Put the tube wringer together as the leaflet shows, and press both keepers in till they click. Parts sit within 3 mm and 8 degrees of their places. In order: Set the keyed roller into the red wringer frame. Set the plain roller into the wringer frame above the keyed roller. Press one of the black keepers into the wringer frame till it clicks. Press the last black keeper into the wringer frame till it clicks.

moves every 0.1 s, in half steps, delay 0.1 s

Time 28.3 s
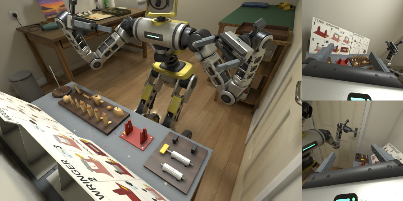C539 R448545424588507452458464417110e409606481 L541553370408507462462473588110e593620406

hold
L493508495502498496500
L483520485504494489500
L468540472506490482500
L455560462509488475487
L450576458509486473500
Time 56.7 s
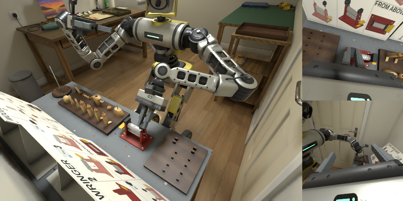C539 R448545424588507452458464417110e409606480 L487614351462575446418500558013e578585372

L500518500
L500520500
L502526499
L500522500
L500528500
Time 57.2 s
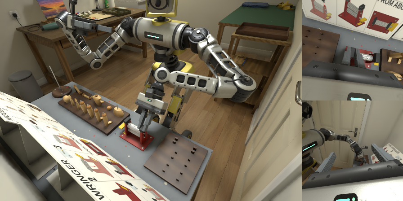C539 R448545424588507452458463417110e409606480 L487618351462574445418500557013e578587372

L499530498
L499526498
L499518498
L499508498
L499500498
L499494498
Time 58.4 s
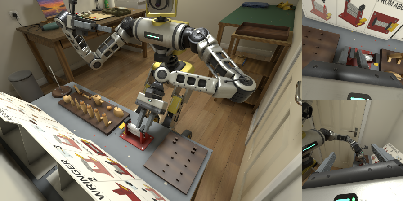C539 R448545424588507452458464417110e409606480 L487617351462575446418500557026e578587372

L500496500
L502478503
L506458508500500500523
L517442522
L527434537500500500540
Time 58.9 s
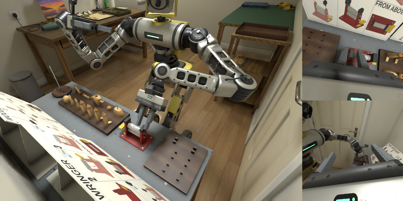C539 R448545424588507452458464417110e409606480 L487612352462575446418500557040e578585372

L530438542500500500540
L528448539500500500521e509470498
L523462533
L516474523
L509488511
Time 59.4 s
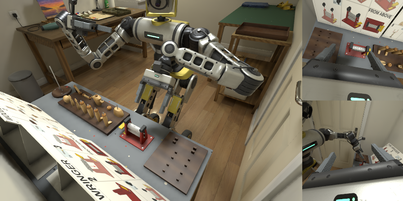C539 R448545424588507452458464417110e409606481 L494597362462575446418500557100e581578371

L502496503
hold
hold
hold
hold
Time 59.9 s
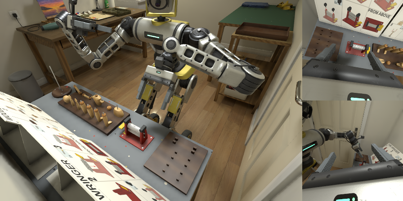C539 R448545424588507452458464417110e409606481 L495596364462575446418500557100e581577371

hold
hold
hold
hold
hold
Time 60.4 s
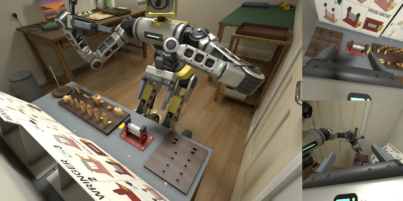C539 R448545424588507452458464417110e409606481 L495596364462575446418500557100e581577371

done
